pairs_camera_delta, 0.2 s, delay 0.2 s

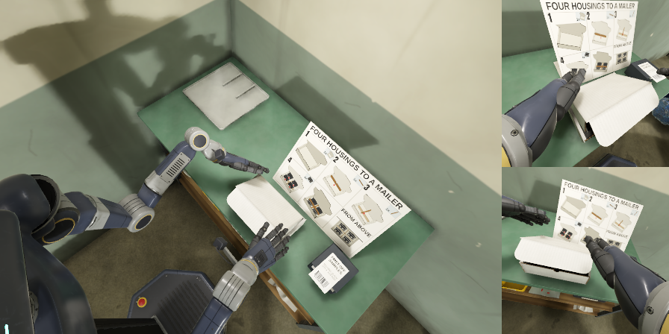R 12 239 897, -16 10 98, 86 -48 19, 28, tips 55 104 74, 27 143 97, 4 151 106, -17 145 97, -39 122 86. L -27 65 1015, 18 90 39, -86 33 -38, 30, tips 56 -104 74, 27 -143 97, 4 -154 101, -18 -145 98, -40 -123 85. Base. Camera 1906, 2 -46 -89

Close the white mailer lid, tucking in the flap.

R: position x=-66 y=-1 z=+36 rotation rx=-5.2 ry=+12.5 rz=-15.8 grip=-1 middle middle_x=-1 middle_y=+2 middle_z=-4 ring ring_x=+0 ring_y=+0 ring_z=+1 little little_x=+0 little_y=+0 little_z=+0 | L: position x=+29 y=+15 z=+2 rotation rx=+3.4 ry=+1.1 rz=+23.5 grip=-1 thumb thumb_x=+0 thumb_y=+0 thumb_z=+0 index index_x=+0 index_y=+0 index_z=+0 middle middle_x=+0 middle_y=-1 middle_z=-1 ring ring_x=+0 ring_y=+1 ring_z=+1 little little_x=+0 little_y=+0 little_z=+0 | base forward=+0 left=+0 turn_left=+0.0
